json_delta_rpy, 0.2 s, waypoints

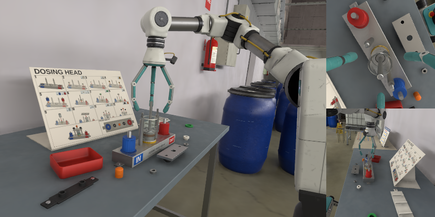R 523 -55 163, -1 0 -100, -55 84 0, 95, tips 0 -54 200, 47 27 200, -46 27 199. Base. Camera 113 584 308, 48 -85 -19, -86 -51 9

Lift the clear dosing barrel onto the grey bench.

{"arm": {"position": {"x": 2.0, "y": -0.5, "z": -68.9}, "rotation": {"roll": 0.0, "pitch": -0.6, "yaw": -1.4}, "thumb": {"thumb_x": 0.0, "thumb_y": 0.2, "thumb_z": 0.0}, "index": {"index_x": 1.1, "index_y": 1.0, "index_z": -0.2}, "middle": {"middle_x": -0.3, "middle_y": 0.6, "middle_z": 0.0}}, "base": {"forward": -0.2, "left": -0.6, "turn_left": 0.0}}
